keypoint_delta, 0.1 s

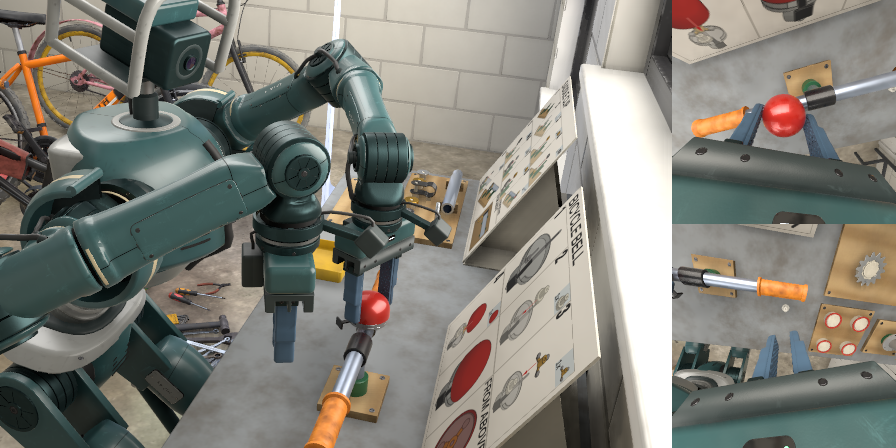R -26 471 687, 0 100 1, 12 1 -99, 18. L 79 542 894, 0 100 -1, -68 -1 -74, 57. Base. Camera 656, 3 43 90, 100 -6 0

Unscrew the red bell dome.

R500500500 L501500500530500496469500506 B500500500
